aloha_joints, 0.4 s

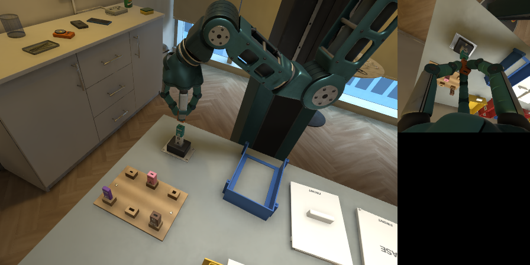R joints 90 2 118 -16 -85 -158, 54 -350 150, 1 3 -100, 43 90 3, 11, tips 0 -13 151, 14 8 151, -12 7 152. Torso joints 827. Base. Camera 503 -363 505, -72 11 -68, 3 99 13
[1.563, 0.042, 2.055, -0.278, -1.484, -2.753, 0.08, 0.000, -0.013, 0.151, 0.014, 0.008, 0.151, -0.012, 0.007, 0.152, 0.827, 0.000, 0.000, 0.000]

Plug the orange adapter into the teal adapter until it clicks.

[1.564, 0.037, 2.047, -0.278, -1.473, -2.752, 0.10, 0.000, 0.008, 0.139, -0.015, -0.009, 0.130, 0.018, -0.010, 0.129, 0.827, 0.000, 0.000, 0.000]
